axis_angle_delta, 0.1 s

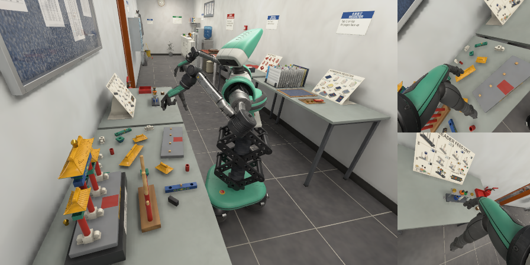R 521 -296 286, 1 0 -100, 99 -17 1, 96, tips 15 -12 123, 24 105 124, 6 106 125, -10 40 66, -22 39 59. L 386 360 278, -2 0 -100, -100 -9 2, 96, tips 15 12 123, 23 -106 124, 6 -106 125, -10 -40 66, -22 -39 59. Base. Camera 109 1267 672, 14 -86 -50, -98 -18 3

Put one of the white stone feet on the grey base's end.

right position: 0.0 0.0 0.0; thumb: 0.0 0.0 0.0; index: -0.1 0.0 0.0; middle: 0.0 0.0 0.0; ring: 0.0 0.0 0.0; little: 0.0 0.0 0.0
left position: 4.0 -2.2 -6.8; rotation: 0.14 -0.13 0.98 4.7; thumb: 0.0 0.0 0.0; index: 0.0 0.0 0.0; middle: 0.0 0.0 0.0; ring: 0.0 0.0 0.0; little: 0.0 0.0 0.0
base: 0.0 0.0 0.0
